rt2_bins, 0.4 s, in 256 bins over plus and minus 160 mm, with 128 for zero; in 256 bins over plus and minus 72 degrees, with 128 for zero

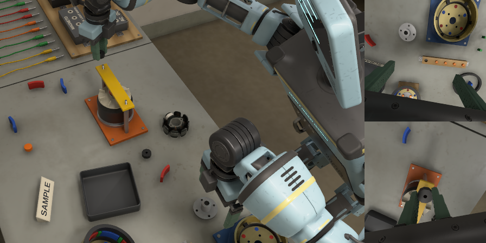R 577 -449 194, 0 -1 -100, -78 -63 0, 25. L 486 112 217, 1 -1 -100, 0 100 -1, 110. Base. Camera 810 479 1029, -32 -56 -76, -91 40 9

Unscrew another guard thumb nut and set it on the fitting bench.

0 142 86 78 128 127 70 255 128 128 128 128 128 128 0 128 128 128
